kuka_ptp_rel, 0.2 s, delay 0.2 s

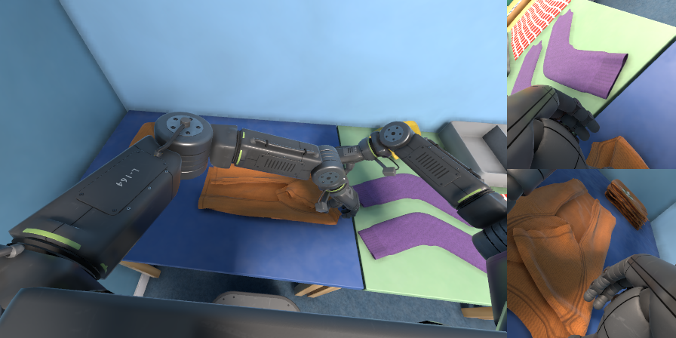R joints 47 47 -55 78 102 -67 -71, 524 -219 827, 1 8 -100, 11 99 8, 36, tips 13 15 105, 18 64 105, 3 64 105, -11 65 102, -23 66 92. L joints 77 -6 -105 78 86 -43 -11, 386 -207 830, 0 10 -100, 9 99 10, 37, tips 13 -14 104, 18 -64 105, 3 -64 105, -10 -64 102, -23 -66 92. Torso joints 720. Base. Head 5 54. Camera 127 3 1380, 58 5 -81, 8 -100 0

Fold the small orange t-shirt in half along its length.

R: GRIP(36.4)
L: PTP_REL {A1 0.03, A2 0.17, A3 0.01, A4 0.24, A5 -0.08, A6 -0.01, A7 0.09}
L: GRIP(37.5)
